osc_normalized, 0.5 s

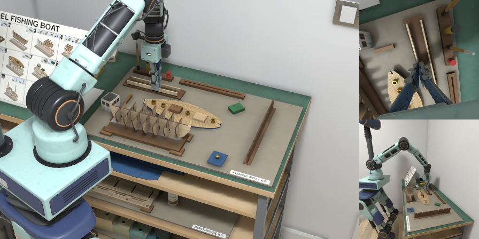R 561 148 845, 0 0 -100, 96 29 0, 3. Camera -630 -931 2017, 60 49 -64, 64 -77 0

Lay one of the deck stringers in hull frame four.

[-0.349, -0.276, 0.414, 0.000, 0.000, 0.000, 1.00]
